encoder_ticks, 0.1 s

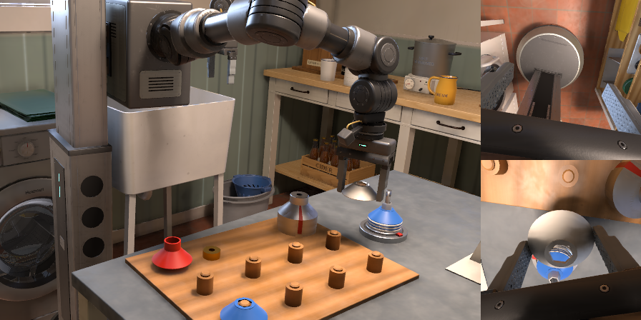R joints 17 106 -37 98 -69 12 66, 288 -684 128, -1 -1 -100, -45 89 0, 77. L joints 121 -3 -89 124 -71 25 -138, 317 -18 262, 0 0 -100, 0 -100 0, 110. Torso joints 715. Base. Camera -537 -1473 536, 52 80 -30, 85 -53 6
2236,3252,1629,3164,1264,2184,2799,77,3426,2013,1040,3457,1238,2334,472,110,715,0,0,2048

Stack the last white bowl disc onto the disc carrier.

2228,3205,1710,3127,1187,2162,2787,71,3425,2014,1039,3455,1238,2334,470,110,716,0,0,2048
